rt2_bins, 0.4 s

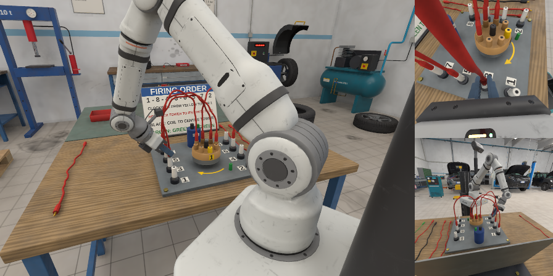R 521 -133 100, -14 -64 -75, -98 21 0, 13. Base. Camera -31 344 475, 56 -72 -40, -79 -61 0

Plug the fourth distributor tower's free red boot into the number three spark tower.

0 127 128 117 128 127 128 255 128 128 128
